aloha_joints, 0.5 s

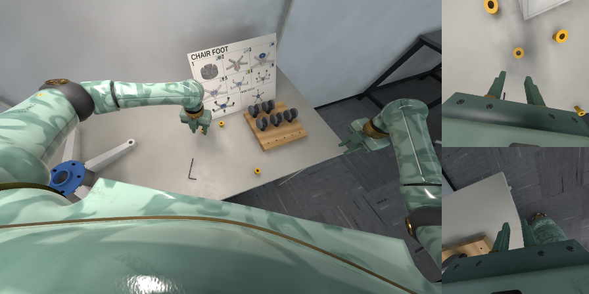R joints 31 39 -14 81 86 -125 114, 474 -427 92, 0 0 -100, -91 -42 0, 24. L joints 69 37 -90 95 95 -91 -92, 449 172 80, 0 -1 -100, 0 -100 1, 40. Torso joints 380. Base. Camera 114 12 617, 45 9 -89, 19 -98 0
[1.211, 0.641, -1.574, 1.667, 1.659, -1.592, -1.600, 0.37, 0.544, 0.685, -0.249, 1.414, 1.495, -2.174, 1.990, 0.22, 0.380, 0.000, 0.000, 0.000]

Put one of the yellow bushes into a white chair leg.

[1.188, 0.587, -1.559, 1.530, 1.640, -1.557, -1.696, 0.37, 0.545, 0.685, -0.249, 1.413, 1.495, -2.174, 1.990, 0.22, 0.380, 0.000, 0.000, 0.000]
